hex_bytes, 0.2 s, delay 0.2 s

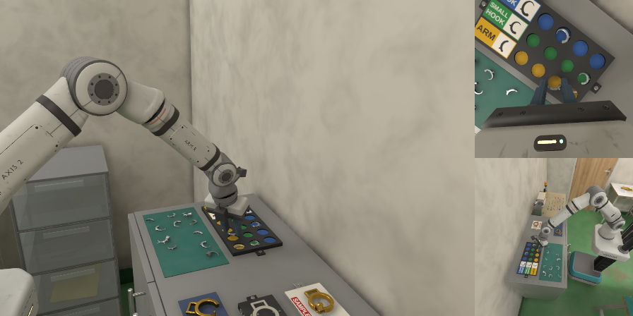R -5 561 959, 15 94 30, 89 0 -45, 29. Base. Camera 599, 1 34 94, 100 -2 0

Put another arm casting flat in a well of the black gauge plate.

7FF80080C800800800C18800800800
